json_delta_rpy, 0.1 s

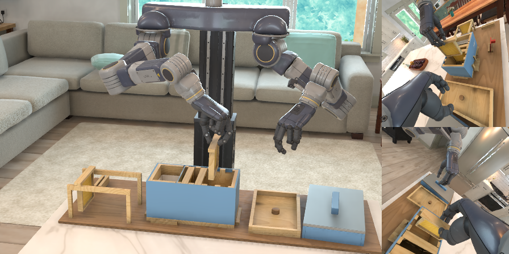R 536 87 252, 0 0 -100, -1 100 0, 15, tips 15 31 124, 23 61 126, 6 62 125, -10 42 56, -22 42 51. L 449 296 214, 0 0 -100, -71 70 0, 32, tips 15 -23 124, 24 -70 125, 7 -71 125, -10 -40 66, -22 -39 60. Base. Camera 2057 288 792, -94 -17 -31, -18 98 1

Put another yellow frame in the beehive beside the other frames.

{"right": {"position": {"x": 0.1, "y": 0.9, "z": -6.1}, "rotation": {"roll": 0.3, "pitch": -0.2, "yaw": 0.0}, "grip": 0.01}, "left": {"position": {"x": -0.1, "y": 0.3, "z": -0.1}}}
